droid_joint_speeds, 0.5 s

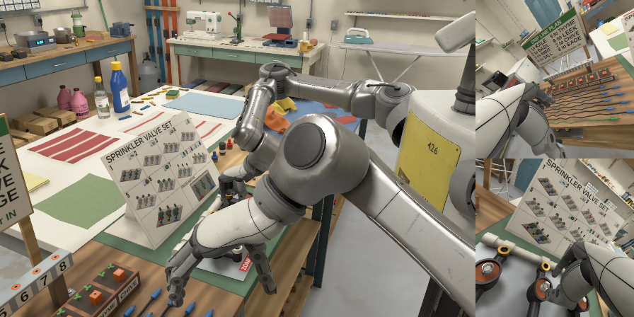R joints 76 60 -79 121 -128 96 -63, 539 -219 933, 1 0 -100, 78 -63 1, 12, tips 15 30 134, 17 72 135, 7 46 74, -11 43 69. L joints 57 87 -32 133 76 -84 61, 561 334 1178, 0 0 -100, -100 0 0, 104, tips 9 10 133, 25 -112 135, 7 -113 135, -11 -113 131. Torso joints 727. Base. Camera 560 716 1567, -4 -89 -46, -100 4 1

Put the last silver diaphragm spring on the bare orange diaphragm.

[-0.04, 0.56, 0.06, 0.32, 0.14, -0.06, -0.02, 0.88, 0.001, -0.002, 0.000, 0.000, 0.000, 0.000, 0.000, 0.000, 0.006, 0.000, 0.000, 0.002, 0.00, 0.00, 0.00, 0.00, 0.00, 0.00, 0.00, 0.00, 0.000, 0.000, 0.000, 0.000, 0.000, 0.000, 0.000, 0.000, 0.000, 0.000, 0.000, 0.000, 0.000, 0.000, 0.000, 0.000]
